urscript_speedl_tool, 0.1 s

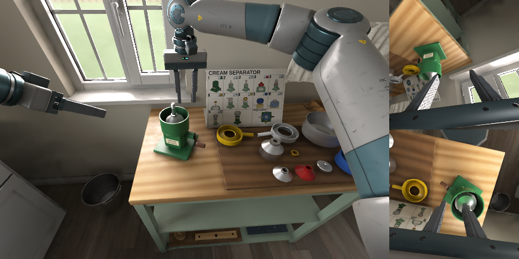R -29 308 516, 0 100 0, -99 0 -11, 42. L -312 273 395, 29 71 64, -91 0 42, 80. Base. Camera 579, 0 67 75, 100 0 0

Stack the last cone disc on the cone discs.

speedl(in_tool([0.105, -0.201, 0.041, -0.01, 0.03, 0.05]), a=5) # right
rq_move(164) # right
speedl(in_tool([0.000, 0.000, 0.000, 0.00, 0.00, 0.00]), a=5) # left
rq_move(96) # left
set_base([0.000, 0.000, 0.00])
